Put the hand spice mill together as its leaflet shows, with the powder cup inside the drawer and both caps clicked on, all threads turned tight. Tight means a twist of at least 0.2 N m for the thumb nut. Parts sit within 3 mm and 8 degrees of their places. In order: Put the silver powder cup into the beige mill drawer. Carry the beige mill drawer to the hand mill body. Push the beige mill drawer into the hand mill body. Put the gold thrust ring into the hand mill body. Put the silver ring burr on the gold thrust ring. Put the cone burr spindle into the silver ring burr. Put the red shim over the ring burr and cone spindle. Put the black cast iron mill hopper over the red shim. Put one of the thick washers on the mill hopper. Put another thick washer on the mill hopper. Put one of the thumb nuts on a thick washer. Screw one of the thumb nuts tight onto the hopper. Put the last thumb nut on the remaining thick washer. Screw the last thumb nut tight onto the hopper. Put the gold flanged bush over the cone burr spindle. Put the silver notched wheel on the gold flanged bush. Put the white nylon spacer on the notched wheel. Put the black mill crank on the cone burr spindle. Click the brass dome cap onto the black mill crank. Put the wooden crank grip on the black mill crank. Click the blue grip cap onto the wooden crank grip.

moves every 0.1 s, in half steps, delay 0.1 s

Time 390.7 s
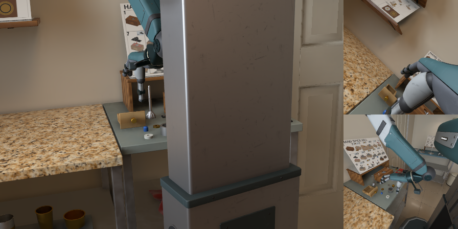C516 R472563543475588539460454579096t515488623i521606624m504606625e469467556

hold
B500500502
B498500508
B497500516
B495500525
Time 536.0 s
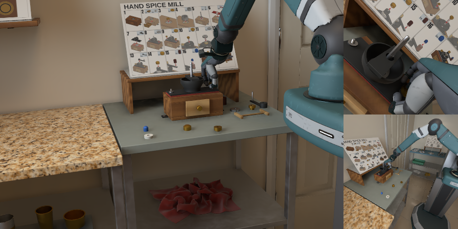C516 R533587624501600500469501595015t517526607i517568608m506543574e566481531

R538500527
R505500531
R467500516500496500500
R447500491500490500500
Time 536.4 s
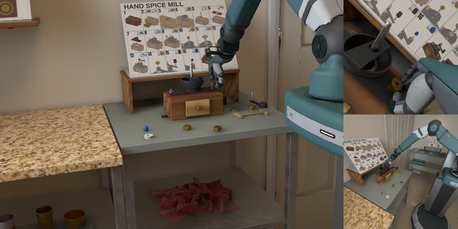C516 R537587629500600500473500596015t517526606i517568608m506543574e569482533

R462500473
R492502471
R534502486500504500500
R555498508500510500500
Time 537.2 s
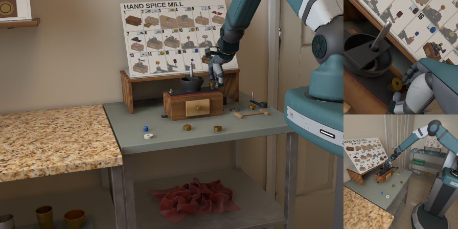C516 R536587628500600499472501596015t515525606i517568608m506543574e568483533

R462498473500492500500
R490500472
R534502486500504500500
R556498507501510502500
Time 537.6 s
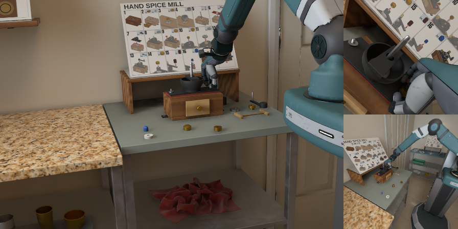C516 R534587624500600500470500595016t517526606i517569608m506543574e567480531

R538500527
R505500531
R467500516500496500500
R447500491500490500500
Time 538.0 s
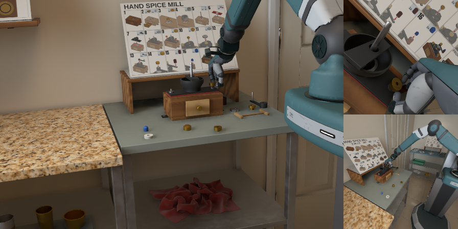C516 R537587629500600500473500596015t517526606i517568608m506543574e569482533

R462500473
R492502471
R534502486500504500500
R555498508500510500500
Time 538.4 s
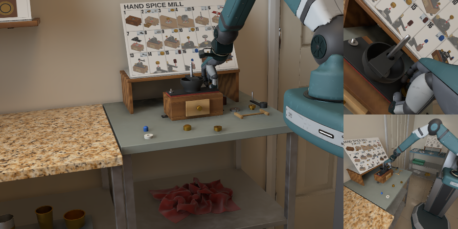C516 R534587624500600501470500595016t517526606i517570608m506543574e567480531

R538500527
R505500531
R469500515500496500500
R447500491500492500500
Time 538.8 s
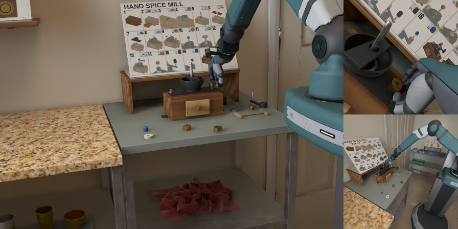C516 R536587628500600499472501596015t515525606i517568608m506543574e568483533

R462498473500492500500
R490500472
R534502486500504500500
R556498507501510502500
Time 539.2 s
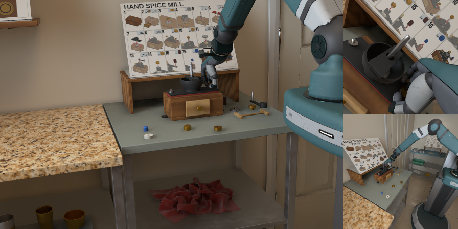C516 R534587624500600500470500595016t517526606i517569608m506543574e567480531

R538502527
R505502531
R467500516500496500500
R447498494500490500500
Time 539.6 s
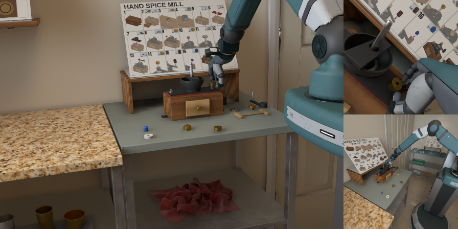C516 R536587629500600499472501596016t515525606i517568608m506543574e568483533

R456498489
hold
R497502502
hold
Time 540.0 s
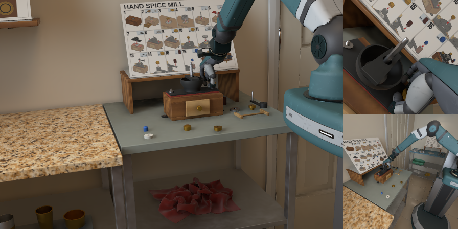C516 R531587627500600500469500595015t518526606i517568608m506543574e565483533

hold
hold
R504500485
R514500471
